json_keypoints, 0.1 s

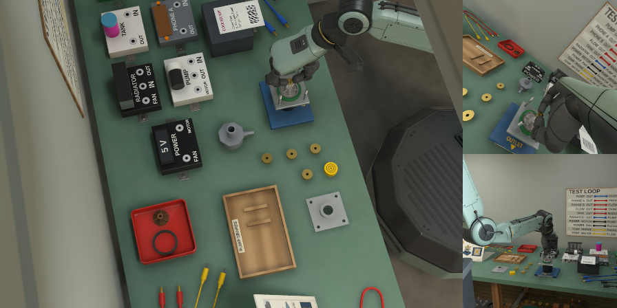R 527 -355 115, 0 1 -100, 93 -38 0, 1, tips 22 41 128, 25 69 130, 8 53 78, -13 51 69. Base. Camera 1047 186 1591, -20 -29 -94, -84 54 1
{"arm": {"points": [526.5, -355.2, 234.9, 517.0, -350.6, 114.9, 536.3, -358.5, 114.9], "thumb": [22.3, 40.8, 128.3], "index": [25.0, 68.6, 130.3], "middle": [8.2, 53.1, 78.1], "ring": [-13.3, 51.2, 69.3]}, "base": [0.0, 0.0, 0.000]}

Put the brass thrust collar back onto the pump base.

{"arm": {"points": [526.3, -355.2, 229.1, 517.5, -351.0, 109.0, 536.0, -358.6, 109.1], "thumb": [22.9, 44.3, 127.1], "index": [24.7, 66.2, 128.6], "middle": [8.2, 53.0, 78.4], "ring": [-13.3, 51.3, 69.3]}}
